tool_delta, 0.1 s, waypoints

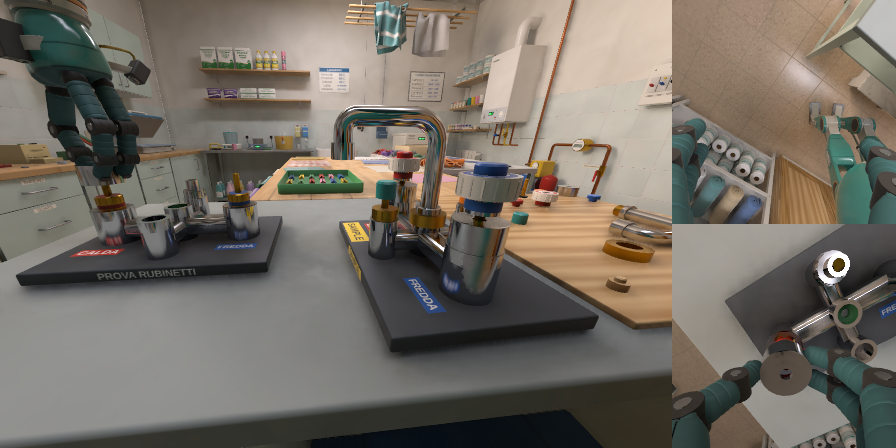R -292 32 299, 1 100 -3, 94 -2 -35, 33, tips 0 -25 145, 12 25 146, -12 25 147. L -421 -109 -172, 0 100 0, 79 0 62, 126, tips 0 75 145, 12 -74 147, -12 -74 147. Base. Head -38 20. Camera 1007, 0 34 94, 100 0 0

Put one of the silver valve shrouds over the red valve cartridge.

R500500509500503501485t500516495i500489496m500488496 L500500500500500500500 B500500500 E501500
